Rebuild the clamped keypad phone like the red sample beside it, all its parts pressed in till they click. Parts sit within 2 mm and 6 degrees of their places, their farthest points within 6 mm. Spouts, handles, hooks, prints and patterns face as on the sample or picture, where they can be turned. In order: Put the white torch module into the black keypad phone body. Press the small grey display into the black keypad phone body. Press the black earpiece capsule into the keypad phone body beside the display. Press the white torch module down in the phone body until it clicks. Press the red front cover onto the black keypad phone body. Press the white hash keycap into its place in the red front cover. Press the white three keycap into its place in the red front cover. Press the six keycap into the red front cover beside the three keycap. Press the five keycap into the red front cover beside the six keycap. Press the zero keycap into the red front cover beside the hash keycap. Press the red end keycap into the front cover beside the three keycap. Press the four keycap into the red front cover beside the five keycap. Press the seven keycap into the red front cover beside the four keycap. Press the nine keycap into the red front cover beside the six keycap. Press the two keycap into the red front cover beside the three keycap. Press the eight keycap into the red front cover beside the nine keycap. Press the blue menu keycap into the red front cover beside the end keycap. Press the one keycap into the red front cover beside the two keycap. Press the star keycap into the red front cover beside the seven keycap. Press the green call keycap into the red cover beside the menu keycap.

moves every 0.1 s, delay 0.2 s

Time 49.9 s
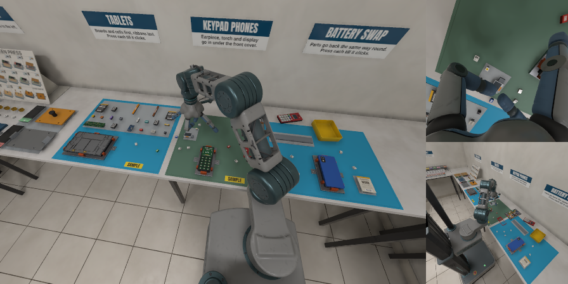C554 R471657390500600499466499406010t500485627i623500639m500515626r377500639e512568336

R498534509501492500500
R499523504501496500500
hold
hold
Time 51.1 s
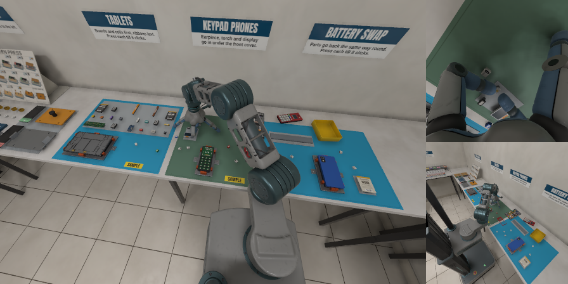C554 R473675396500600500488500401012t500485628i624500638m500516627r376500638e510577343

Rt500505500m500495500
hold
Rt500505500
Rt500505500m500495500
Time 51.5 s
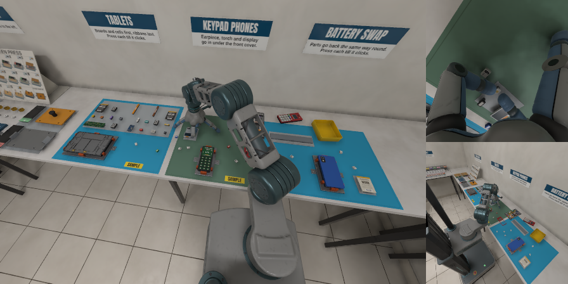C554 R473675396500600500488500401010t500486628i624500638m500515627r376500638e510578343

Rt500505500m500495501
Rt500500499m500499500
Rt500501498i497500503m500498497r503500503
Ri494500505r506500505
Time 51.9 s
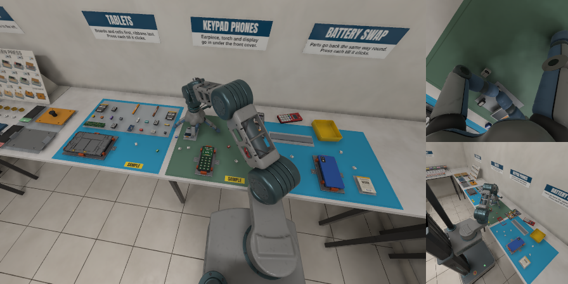C554 R473675396500600500488500401001t500491629i624500638m500511629r376500638e510577343

Ri494500505r506500505
Ri495500504
Ri494500505r506500505
R500499500
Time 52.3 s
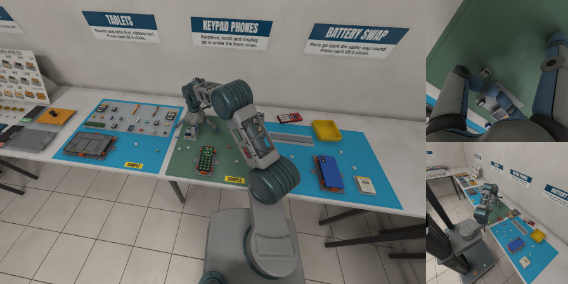C554 R473675396500600500488500401001t500491628i621500641m500511628r380500641e510577343

R500497500i494500505
R500494500
R500491500
R500489500
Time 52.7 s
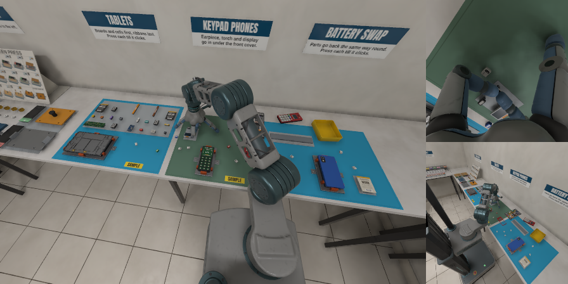C554 R473674396500600500488500401001t500491628i617500644m500511628r384500645e510577342

R500487500
R502481497
R506472490
R511470482
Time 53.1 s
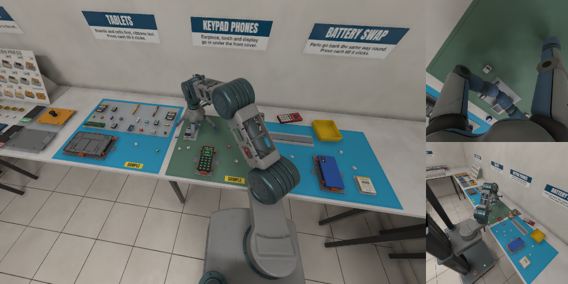C554 R473669396500600500488500401001t500491628i615500646m500511628r385500646e511575341

R515476474499501499500
R517486470
R517494469
R518499469
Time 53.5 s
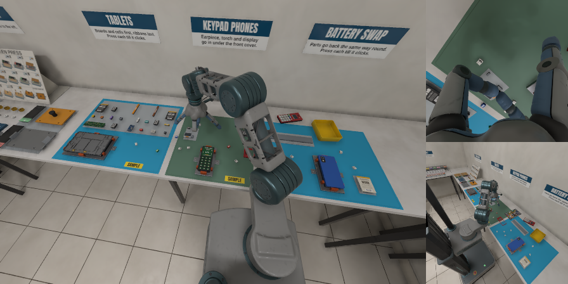C554 R477658389500600501487501401001t500491628i615500646m500511628r385500646e516566334

R518500469
R518500469
R518500469
R516500471
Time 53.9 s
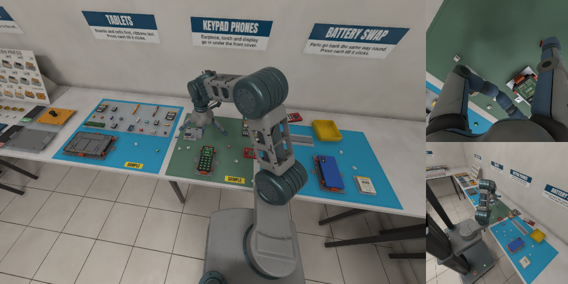C554 R484657376500600500487500401001t500491628i615500646m500511628r385500646e525559325

R514500474
R512510480
R507529487
R504532494
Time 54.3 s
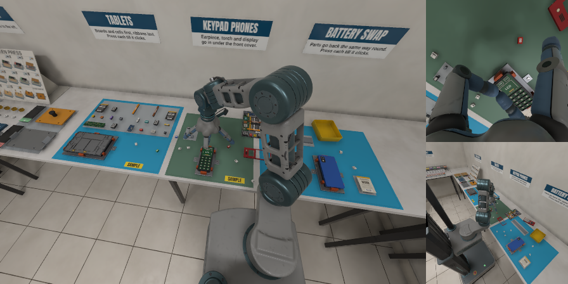C554 R492657363500600500487500401001t500491628i615500646m500511628r385500646e532554317

R501517498
R501503499
hold
hold
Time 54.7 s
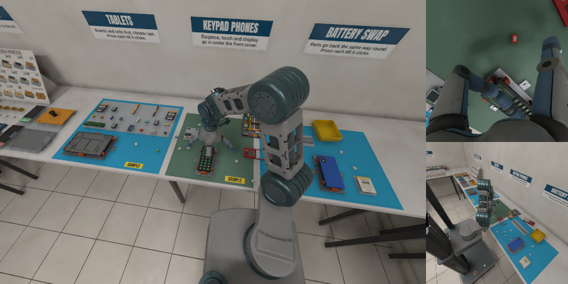C554 R494667360501600500487500401001t500491628i615500646m500511628r385500646e531555319

R500503500
R500506499
R500506499500501500500
R500504500
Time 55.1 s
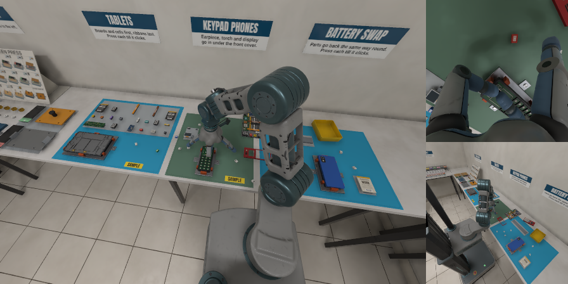C554 R494667360500600500487500401001t500491628i615500646m500511628r385500646e531555319

R500503500
R500503500
R500502500
hold
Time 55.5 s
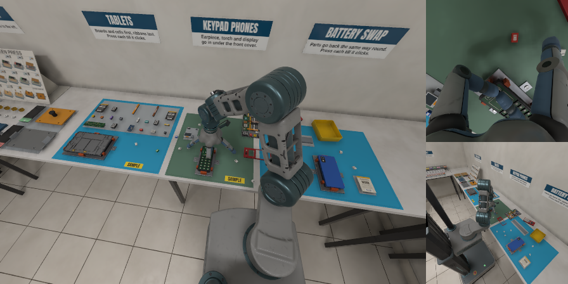C554 R494669359500600500486500401001t500491628i615500646m500511628r385500646e530556320

hold
Rt500501500m500499499
R500500500t500500501m500500501
R500499500t500498500m500502500
R500499500t500495500m500505500
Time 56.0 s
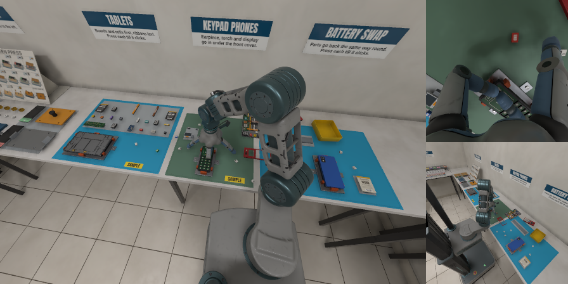C554 R494670359500600500486500401001t500491628i615500646m500511627r385500646e530556320

R500496500t500494500i501500499m500504500r499500499
R500491500i505500496r495500496
R500482500t500498500i507500494m500501500r493500494
R500474500i507500494r493500494
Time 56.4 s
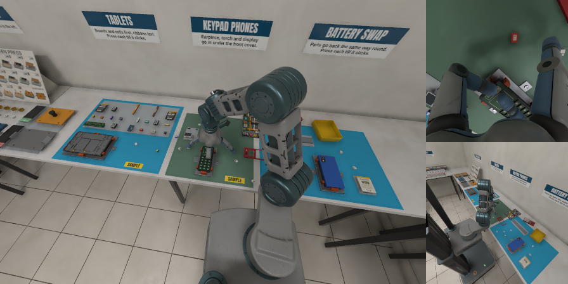C554 R494668359500600500486500401011t500485628i616500645m500515628r384500645e530555319

R500473500i505500495
R501478500i503500497r497500497
R500488501i502500498r498500498
R500496500
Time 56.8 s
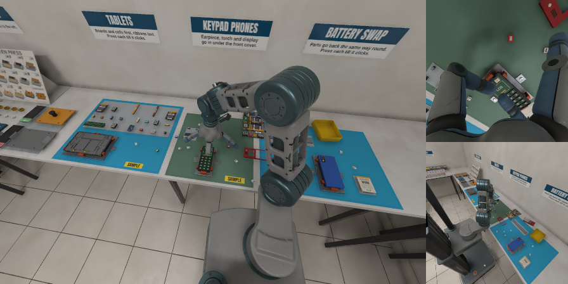C554 R494658359500600500486500401011t500485628i622500639m500515628r378500640e533553315

hold
R500500500
hold
Rt500492511m500508511
Rt500471527m500531528
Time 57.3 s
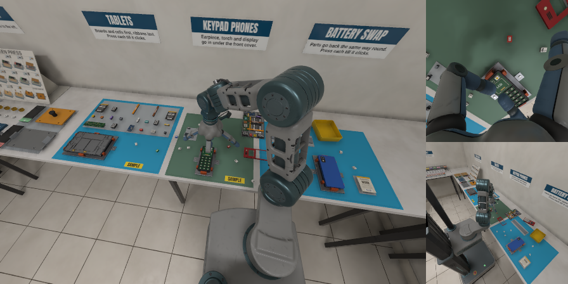C554 R494656359500600500486500401011t500485628i624500638m500515628r376500638e535552314

Rt500444530m500560531
Rt500435517m500564519
Rm500552504
Rt500476497
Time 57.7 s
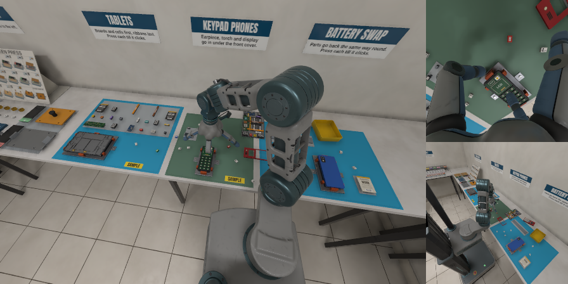C554 R494656359500600500486500401092t500443659i624500638m500554659r376500638e535552314

Rt500491498
hold
R499500500t500505500m500495500
R495498504t500512500m500488500
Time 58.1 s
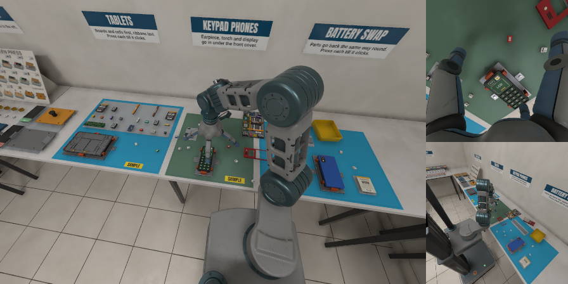C554 R494656359500600500486500401160t500407658i624500638m500593658r376500638e535552314

R489497509t500511500
R482497514t500510499m500490499
R477499517t500511499m500490499
R475499519t500511500m500489500
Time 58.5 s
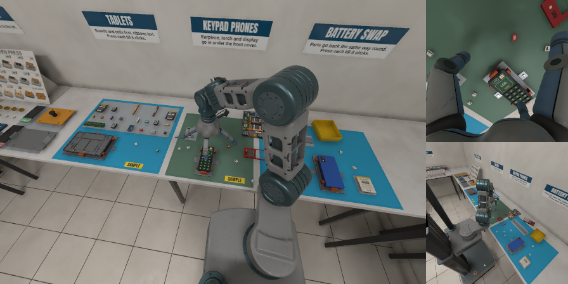C554 R491655362500600500486500401145t500419658i624500638m500583658r376500638e533553316

R475500519t500512500m500488500
R475500519t500513500m500488500
R474500519t500512500m500489500
R474500519t500512500m500489500
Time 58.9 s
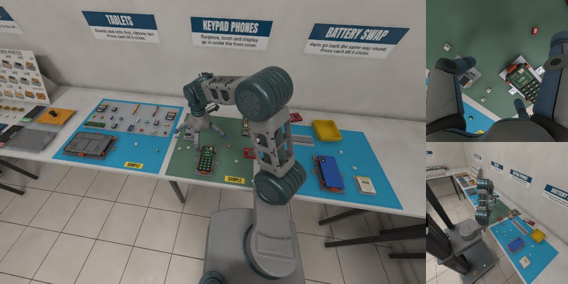C554 R480655370501600499486499401117t500433658i624500638m500570658r376500638e524557322

R475500519501499501500t500512500m500488500
R475502519t500512500m500488500
R476504519t500512500m500488500
R477510517t500512500m500488500
